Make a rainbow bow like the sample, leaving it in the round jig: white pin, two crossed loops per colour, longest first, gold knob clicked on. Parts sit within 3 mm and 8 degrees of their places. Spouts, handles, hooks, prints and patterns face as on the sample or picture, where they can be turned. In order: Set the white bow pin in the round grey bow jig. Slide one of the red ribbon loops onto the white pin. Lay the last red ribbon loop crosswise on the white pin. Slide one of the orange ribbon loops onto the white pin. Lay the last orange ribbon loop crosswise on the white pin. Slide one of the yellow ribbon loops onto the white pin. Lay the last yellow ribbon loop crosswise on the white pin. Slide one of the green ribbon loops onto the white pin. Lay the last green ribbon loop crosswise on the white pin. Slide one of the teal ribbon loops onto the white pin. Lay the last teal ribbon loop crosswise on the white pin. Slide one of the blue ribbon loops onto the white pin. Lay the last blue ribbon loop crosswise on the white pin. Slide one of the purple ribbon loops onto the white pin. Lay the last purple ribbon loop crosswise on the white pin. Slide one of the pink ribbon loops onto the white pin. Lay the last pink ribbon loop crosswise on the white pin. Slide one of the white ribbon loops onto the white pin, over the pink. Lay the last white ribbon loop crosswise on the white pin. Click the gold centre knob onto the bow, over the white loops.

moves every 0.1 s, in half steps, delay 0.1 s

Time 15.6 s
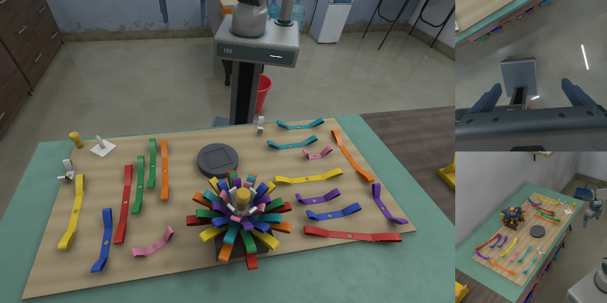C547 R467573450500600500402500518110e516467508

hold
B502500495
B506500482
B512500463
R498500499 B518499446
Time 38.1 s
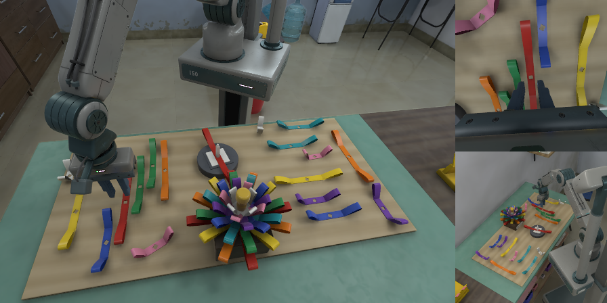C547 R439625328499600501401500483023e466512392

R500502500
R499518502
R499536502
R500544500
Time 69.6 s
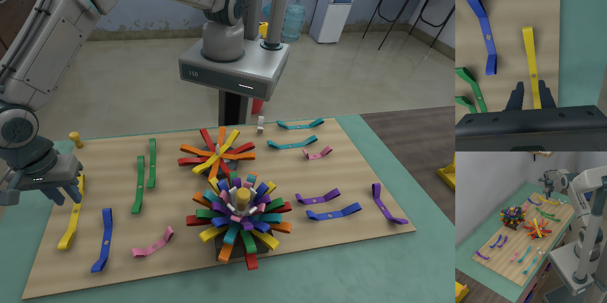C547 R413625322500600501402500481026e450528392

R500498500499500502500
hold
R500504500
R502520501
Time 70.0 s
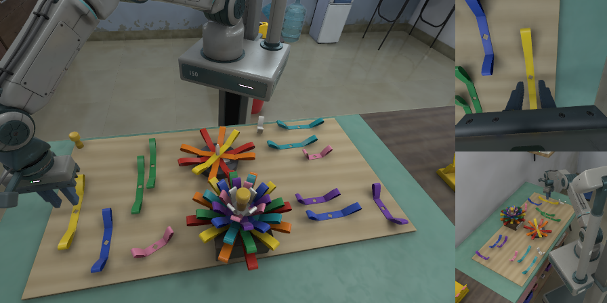C547 R412625321500600501402500479026e450529391

R502536501
R500542500
R500538500
R500528500
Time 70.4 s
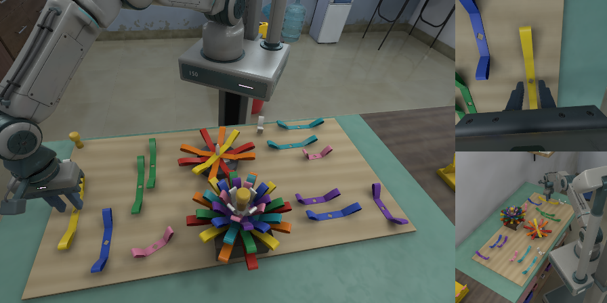C547 R412632321500600501402500479026e449533390

R500520500
R500510500
hold
hold
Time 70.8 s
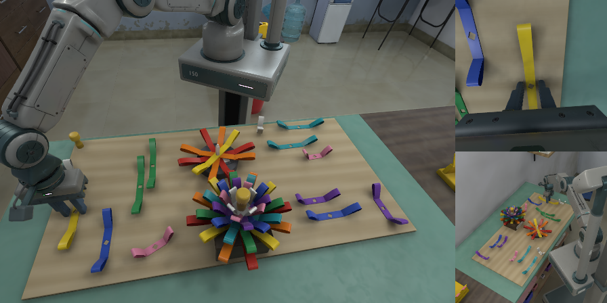C547 R412636321499600501402500479026e449535390

R500502500500498500487
hold
R500502500500500500500
hold
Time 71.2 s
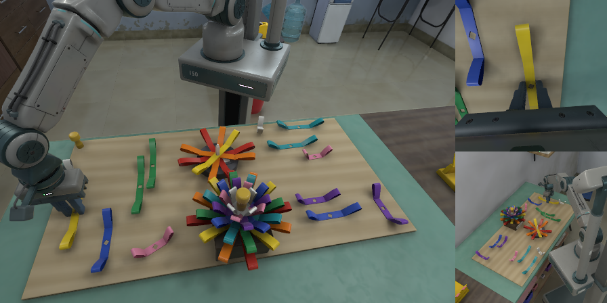C547 R412636321500600501402500479018e449535390

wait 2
R503480503500496500500
R511456505500490500500
R533438516500484500500
R558438530500480500500
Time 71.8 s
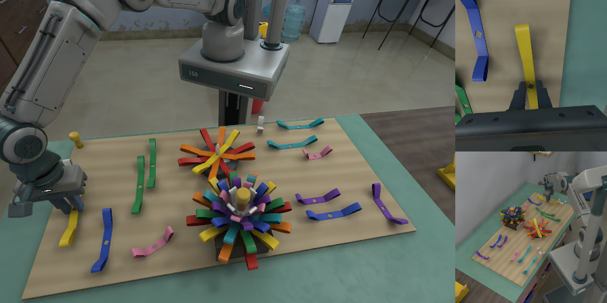C547 R413631322500600501403500475018e450531391

R580448539500480500500
R593462545500480500500
R599476547501480498500
R600482549502480499500
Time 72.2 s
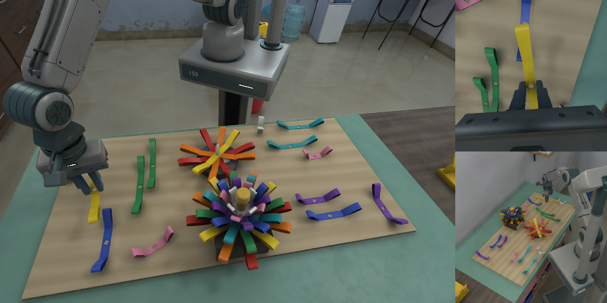C547 R428621329499600500408499462018e456512397

R600486549502480501500
R601488547500480500500
R600490549501480498500
R598490549501480498500
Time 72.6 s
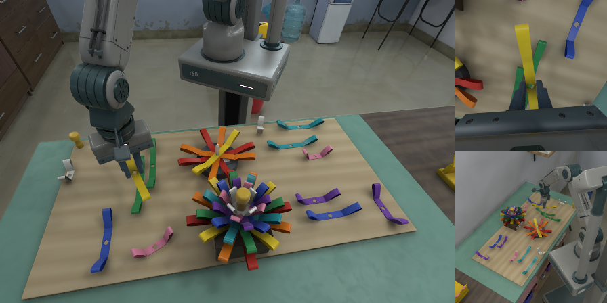C547 R450617339499600500414499449018e466499403

R598488549500480500500
R600488549500480500500
R600488549502480501500
R599490547502478499500
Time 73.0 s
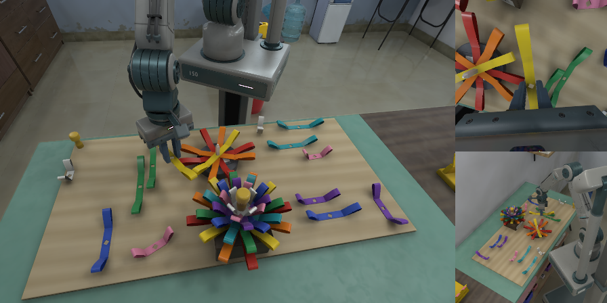C547 R471615350500600500423499437018e476490408

R591494544501478498500
R580496541500480500500
R563500532500480500500
R546504520500482500500
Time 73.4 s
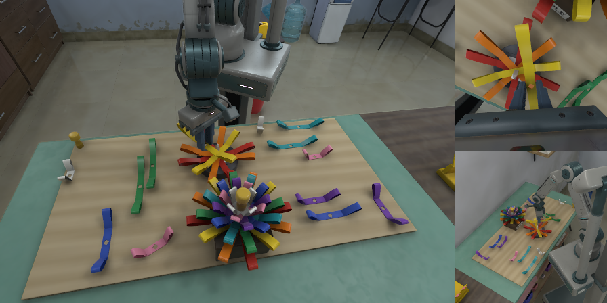C547 R492613360499600500435500424018e486484413

R522506511501488498500
R507502504
hold
hold
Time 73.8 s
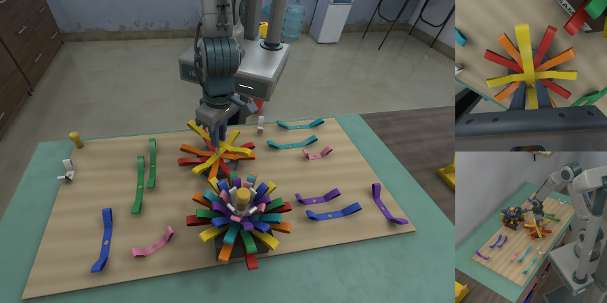C547 R496614362500600500441500419018e487484413

R498506499500502500500
R498512499500504500500
R501516498500504500500
R501520498
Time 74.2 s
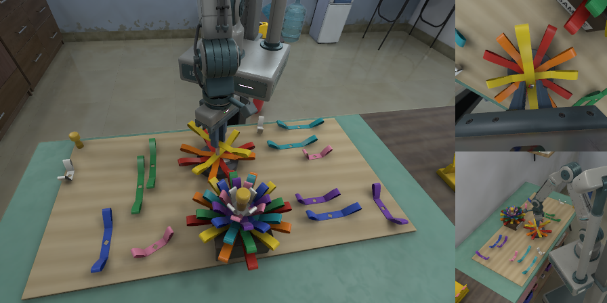C547 R496616362500600500439500421018e487485412

R500526500
R500530500
R500530500
R500530500
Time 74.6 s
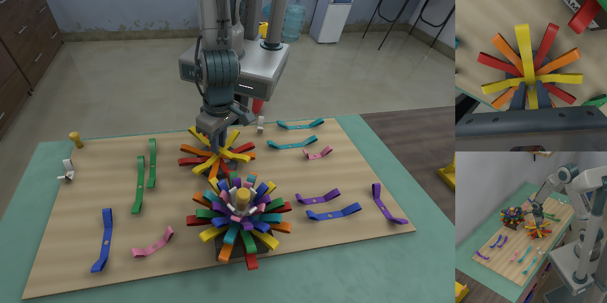C547 R496621362500600500439500421018e487487408

R500524500
R500514500500500500510
R500506500500500500505
hold
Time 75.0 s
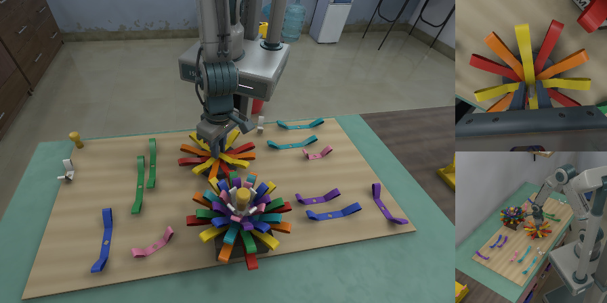C547 R496626362500600500439500421028e487490405

hold
hold
hold
R500476500
R496450499500502500500
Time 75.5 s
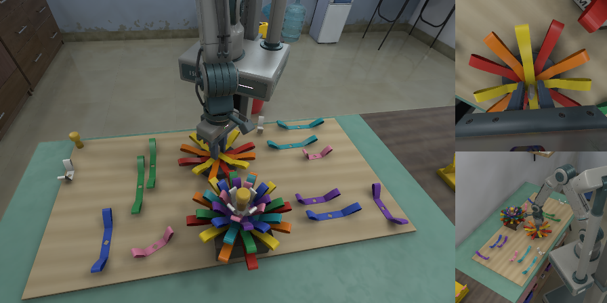C547 R496626362500600500439500421023e487490405

R477434493500510500500
R455436482500518500500
R426464467500526500500
R406496459502532501500
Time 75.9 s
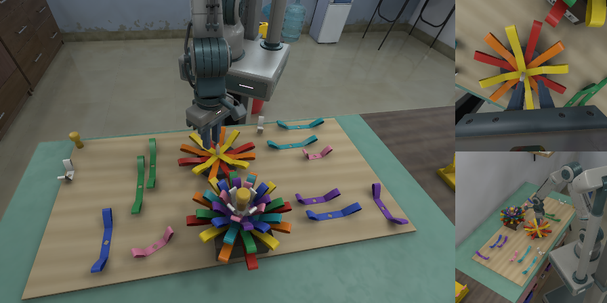C547 R490613359500600500432500427023e485484413

R396518456502536501500
R397526454500536500500
R398528457500536500500
R398530457499536502500
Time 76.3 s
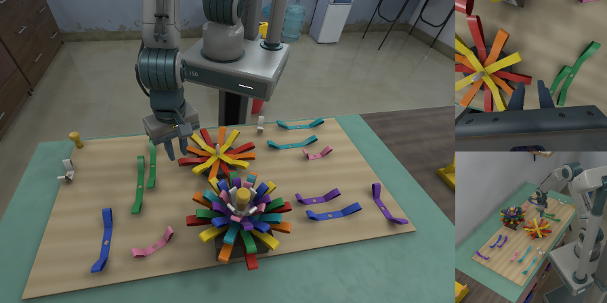C547 R469616350500600501415501447023e476490408

R406530459499534502500
R417528464498534499500
R437526474498536499500
R455522482499534502500
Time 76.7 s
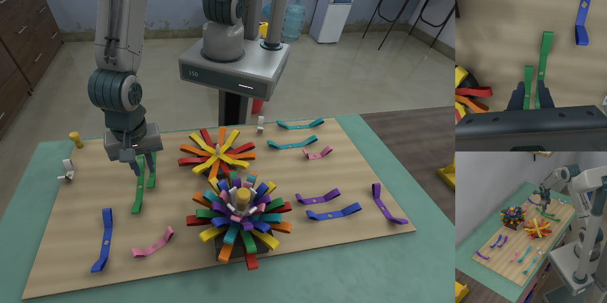C547 R449623342500600501405501470023e467499401

R480512490499520502500
R495504496
hold
hold
